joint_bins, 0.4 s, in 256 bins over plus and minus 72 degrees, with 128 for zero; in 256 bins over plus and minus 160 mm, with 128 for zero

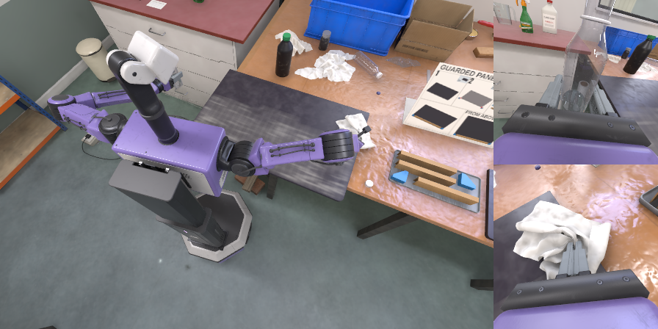R joints 166 62 -42 96 -21 18 149, 446 -694 854, 64 -41 -65, -55 -84 -1, 3. L joints 85 85 69 124 -50 30 115, 567 285 962, 94 -31 -14, -32 -95 0, 50. Torso joints 720. Base. Camera -270 -372 1823, 42 15 -90, 27 -96 -4

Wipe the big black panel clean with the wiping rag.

126 128 129 127 129 128 127 0 128 128 128 128 128 128 128 119 128 128 128 128
